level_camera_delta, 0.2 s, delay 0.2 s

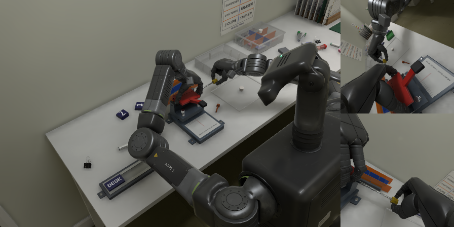R 156 786 1030, -30 93 20, -55 -34 76, 5, tips 15 32 124, 16 59 126, 7 45 62, -10 43 56, -22 42 50. L 35 761 897, -14 99 2, -82 -10 -56, 86, tips 14 7 124, 24 -95 126, 6 -94 125, -10 -43 56, -22 -41 51. Base. Camera 869, -3 69 73, 100 5 0

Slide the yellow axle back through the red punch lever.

R500500500500500500495t501510497i502492497m500500500r500499500l501500500 L500517499506501491485t502454499i498527500m500522497r500501500l501501501 B500500500
